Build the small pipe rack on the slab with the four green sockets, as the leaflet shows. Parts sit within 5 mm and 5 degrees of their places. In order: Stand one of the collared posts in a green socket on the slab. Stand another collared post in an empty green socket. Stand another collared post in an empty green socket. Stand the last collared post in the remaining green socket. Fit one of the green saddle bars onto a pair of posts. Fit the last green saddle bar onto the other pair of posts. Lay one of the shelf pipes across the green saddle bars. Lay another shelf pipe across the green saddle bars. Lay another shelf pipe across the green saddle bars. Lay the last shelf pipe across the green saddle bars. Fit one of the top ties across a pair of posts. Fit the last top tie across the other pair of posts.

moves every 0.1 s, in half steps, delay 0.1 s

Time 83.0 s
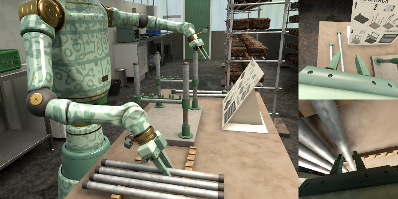C517 R514615418551585485529500596032e415555434 L585557625549582471448501415045e488495651

L498498499
R500500500500500500468
hold
hold
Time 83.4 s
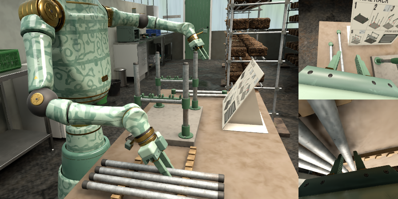C517 R514615419551585485529500596021e415555434 L585557624549582471448501415045e488495651

hold
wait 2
R498478499
R497456501500498500500
R492436504500490500500
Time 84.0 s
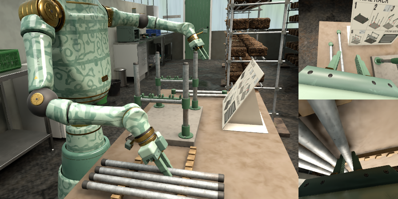C517 R514612418551585485529500596021e414554433 L585557624549582471448501415045e488495651

R483428508500480500500
R474436509500470500500
R471452511500464500500
R468464515500462500500
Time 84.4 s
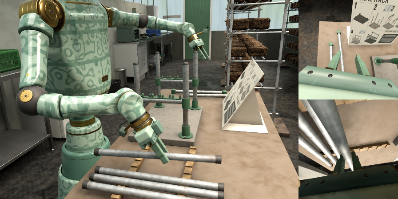C517 R510599420553585493513500599021e407548424 L585557624549582471448501415045e488495651

R468464515500462500500
R465462515500462500500
R464462514500462500500
R464462514502460501500
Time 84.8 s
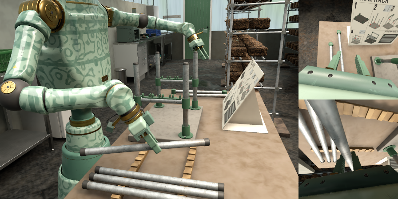C517 R503591423553585507485501599021e400540416 L585557624549582471448501415045e488495651

R467464514502460501500
R467462514500462500500
R464462514500462500500
R463462516502462501500
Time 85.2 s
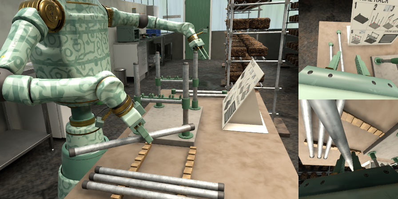C517 R496584426549585522458501591021e396530409 L585557624549582471448501415045e488495651

R467460516502462501500
R469458520500462500500e492470483
R473456523500462500500
R474454528500460500500
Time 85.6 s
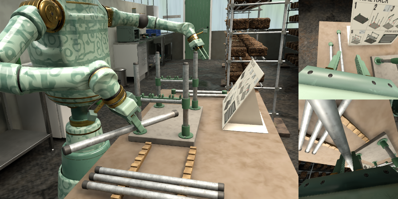C517 R489576430540585535434500575021e394523405 L585557624549582471448501415045e488495651

R479450531500460500500
R484444542500462500500
R491440552500464500500
R504434565500464500500
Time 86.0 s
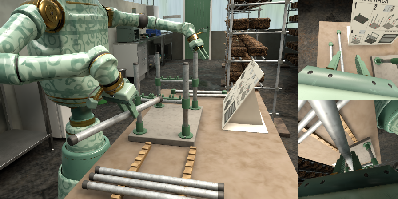C517 R484566438529585544416501554021e398519402 L585557624549582471448501415045e488495651

R516430576503466499500
R529430582503474499500
R539434585500480500500
R548440583500488500500
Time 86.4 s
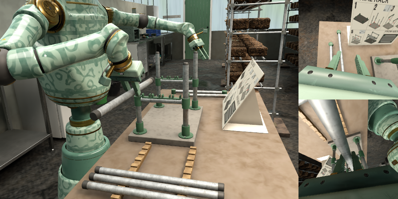C517 R488552454518585549406500534021e415522404 L585557624549582471448501415045e488495651

R550444583501492498500
R552448584e602506535
R555448583501496498500
R555448583501496498500
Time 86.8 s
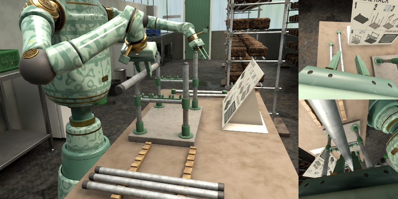C517 R499541472516585550404500529021e437522411 L585557624549582471448501415045e488495651

R555446583500496500500
R555448583500496500500
R555446583e588472560
R553448582501498498500e580472567
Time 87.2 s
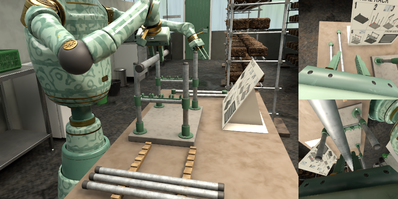C517 R511530490513585551403500526021e458516422 L585557624549582471448501415045e488495651

R555448583501496498500
R555452583
R556454584501498498500
R557460587501498498500
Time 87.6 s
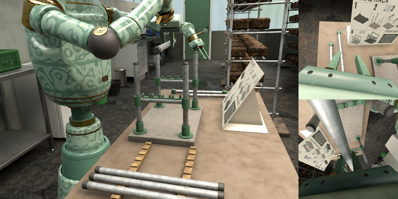C517 R523520508512585551403500523021e473508438 L585557624549582471448501415045e488495651

R559470588
R559496584501502498500
R553524575501506498500e524508586
R537562552501508498500
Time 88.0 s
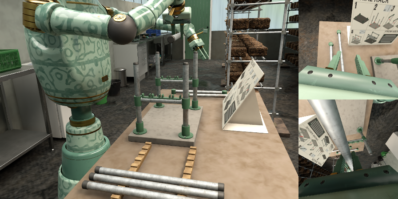C517 R535516526512585551403500523021e481503457 L585557624549582471448501415045e488495651

R523592527501508498500
R510606510503506499500
R505606503503506499500
R502606501
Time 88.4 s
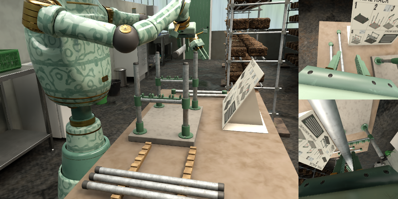C517 R540535533514585551404500527021e478516462 L585557624549582471448501415045e488495651

R500604500
R499598497
R498588496
R498568496
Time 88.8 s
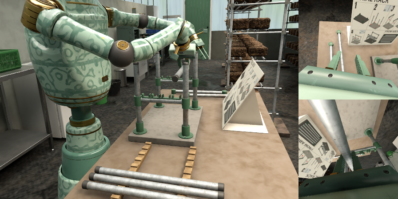C517 R540556533515584551404500528021e474526464 L585557624549582471448501415045e488495651

R497544498
R497520498
hold
hold
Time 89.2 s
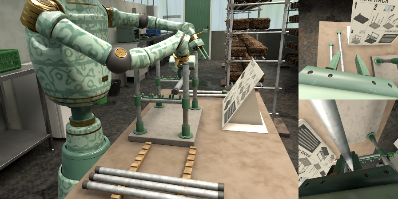C517 R540564533515584551404500529021e472529464 L585557624549582471448501415045e488495651

hold
R500506500
R501516498
R501520498
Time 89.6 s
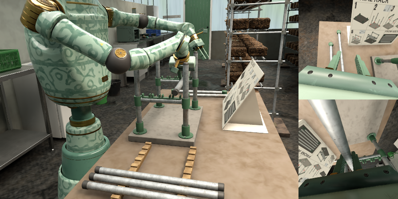C517 R540566533515584551404500529021e472529465 L585557624549582471448501415045e488495651

R499518497
R498516499
R498514499
hold
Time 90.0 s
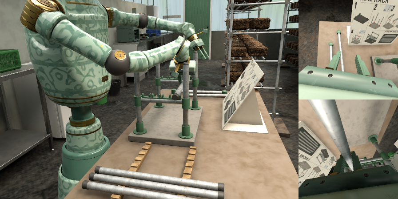C517 R540570533515585551404500529021e471531465 L585557624549582471448501415045e488495651

hold
R498500499500500500500
hold
R498502499500500500512
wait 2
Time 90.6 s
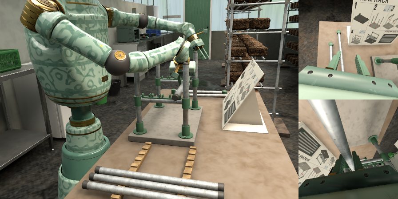C517 R540571533515585551404500529033e471531465 L585557624549582471448501415045e488495651

R499498502
R500494500
R498480496
R496460488
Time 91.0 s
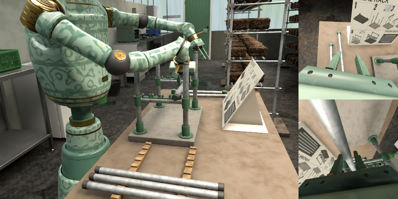C517 R540569532515585551404500529033e471531465 L585557624549582471448501415045e488495651

R491436477500502500500
R485418465500506500500
R472422445500514500500
R462434428500520500500
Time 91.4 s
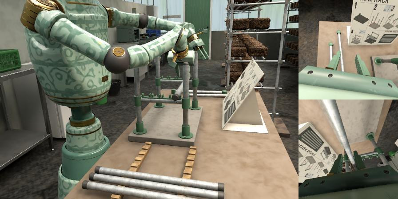C517 R537554525519585550406501534033e471527455 L585557624549582471448501415045e488495651

R454444418502526501500
R452448414502530501497
R451452411499532502500e459486414
R452456410499534502500e456482419
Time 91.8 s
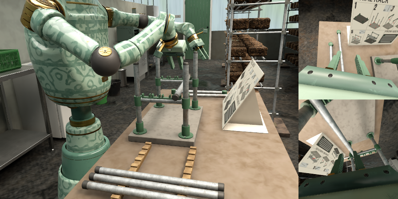C517 R527543507529584545415501553030e464525435 L585557624549582471448501415045e488495651

R457460410501538503500e452478424
R462464414502538501500
R467472417500538500500
R470476419499538502500
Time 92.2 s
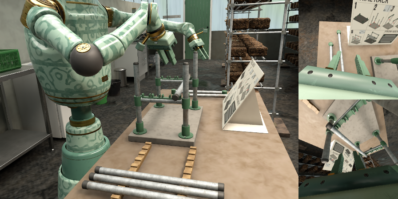C517 R519536489540584536433500574030e453520420 L585557624549582471448501415045e488495651

R473484422499538502500
R473494422500538500497
R473512419500538500500
R474528414500538500500e431504466
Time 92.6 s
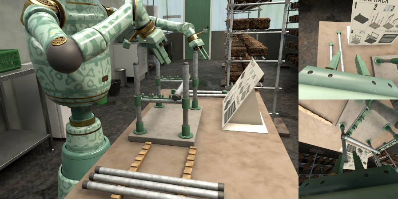C517 R514535472548584523456500590027e441516410 L585557624549582471448501415045e488495651

R475546413500538500500e424514470
R475560413500536500500
R476568414499532502500
R478574418499530502500
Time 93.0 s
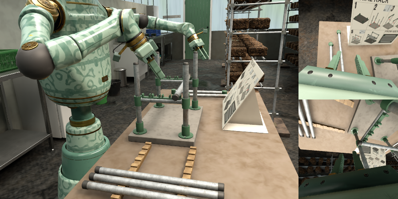C517 R509547453553584510481500598027e425518404 L585557624549582471448501415045e488495651

R479578421500528500500
R481582424500526500500
R482584427500524500500
R481584429500524500500
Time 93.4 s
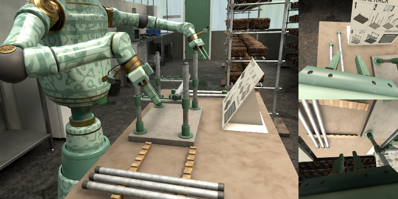C517 R505564437553585500500499600027e412520402 L585557624549582471448501415045e488495651

R481584429498524499500
R481584429498524499500
R482584430500522500500
R484584431500522500500
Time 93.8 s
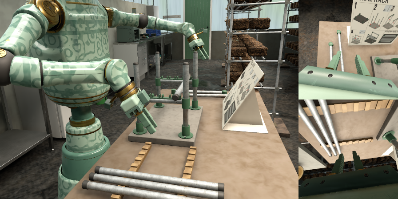C517 R501582421553584491517500598027e405522403 L585557624549582471448501415045e488495651

R490578440500520500500
R497572452500516500500
R507552471
R513536487
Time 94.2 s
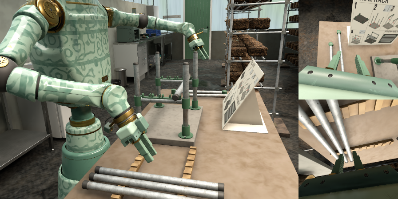C517 R501598411552584485528499596027e405527406 L585557624549582471448501415045e488495651

hold
R503504499
hold
R499500502500502500500
hold
